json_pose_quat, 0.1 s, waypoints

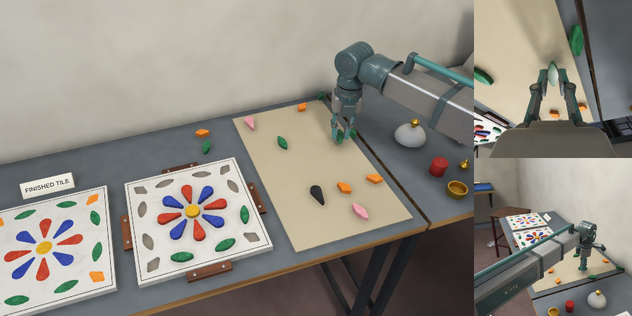R 693 164 48, 0 0 -100, -54 -84 0, 20. Base. Camera 69 776 780, 65 -30 -70, -46 -89 -4
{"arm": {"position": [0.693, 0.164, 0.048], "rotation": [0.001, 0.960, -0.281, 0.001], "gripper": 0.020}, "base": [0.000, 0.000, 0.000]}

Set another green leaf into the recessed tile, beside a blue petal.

{"arm": {"position": [0.681, 0.250, 0.068], "rotation": [0.001, 0.972, -0.235, 0.002], "gripper": 0.012}}
